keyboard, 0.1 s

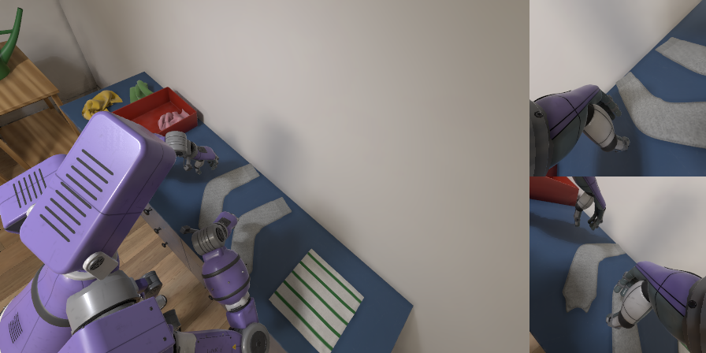R -6 900 334, 0 100 0, 43 0 90, 44, tips 15 18 124, 21 77 126, 4 78 125, -12 77 122. L -95 918 600, -4 100 -2, -83 -4 -56, 44, tips 15 -19 124, 21 -77 126, 4 -78 125, -12 -77 122. Base. Camera 1000, 14 83 53, 99 -16 0

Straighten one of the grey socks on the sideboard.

R> a5 f3 w6 q3 x6 thumb 1 7 -1 index 0 -4 0 middle 0 -3 0 ring 0 -2 0 L> d15 w6 l1 x5 thumb 0 -6 -1 index 0 4 0 middle 0 2 0 ring 0 2 0
